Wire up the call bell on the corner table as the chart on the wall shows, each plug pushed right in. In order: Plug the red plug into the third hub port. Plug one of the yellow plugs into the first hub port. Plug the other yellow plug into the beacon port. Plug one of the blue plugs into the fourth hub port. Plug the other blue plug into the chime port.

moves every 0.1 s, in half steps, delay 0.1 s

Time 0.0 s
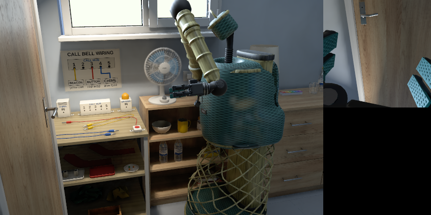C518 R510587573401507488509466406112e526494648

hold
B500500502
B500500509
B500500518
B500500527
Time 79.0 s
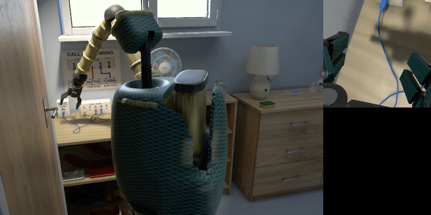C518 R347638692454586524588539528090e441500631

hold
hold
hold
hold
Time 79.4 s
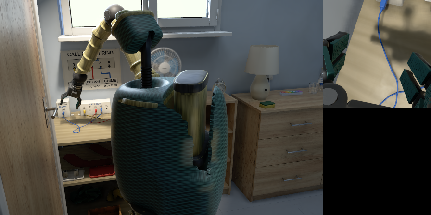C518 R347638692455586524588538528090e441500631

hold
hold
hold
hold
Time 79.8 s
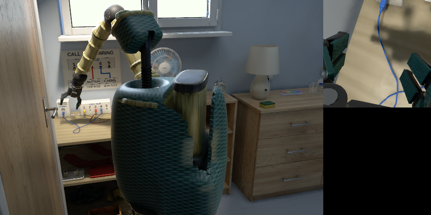C518 R347638692455586524588538528090e441500631

done
